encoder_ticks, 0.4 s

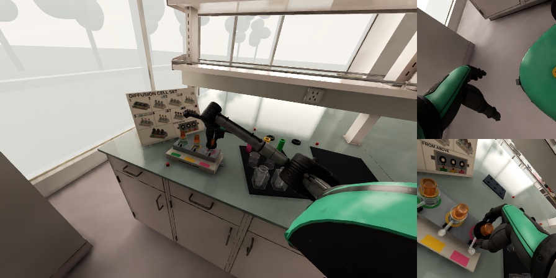R joints 52 49 -36 95 27 -99 70, 572 -368 962, 0 1 -100, 64 -77 0, 44, tips 14 16 124, 24 75 126, 6 75 125, -10 41 57, -22 41 52. L joints -25 9 0 60 3 -1 -4, 131 312 419, -13 16 -98, -99 7 14, 96, tips 15 12 123, 21 -106 124, 4 -106 125, -13 -107 122, -28 -104 102. Torso joints 267. Base. Head -32 28. Camera 122 -48 1341, 70 -47 -54, -53 -85 5
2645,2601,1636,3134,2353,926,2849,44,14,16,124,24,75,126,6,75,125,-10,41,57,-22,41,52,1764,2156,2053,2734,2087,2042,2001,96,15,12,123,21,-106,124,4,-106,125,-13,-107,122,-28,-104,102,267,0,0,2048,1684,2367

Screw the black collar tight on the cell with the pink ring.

2688,2524,1619,3058,2274,802,2982,29,18,44,118,22,62,123,6,63,122,-10,43,56,-21,41,52,1764,2156,2053,2734,2087,2042,2001,96,15,12,123,21,-106,124,4,-106,125,-13,-107,122,-28,-104,102,267,0,0,2048,1684,2367
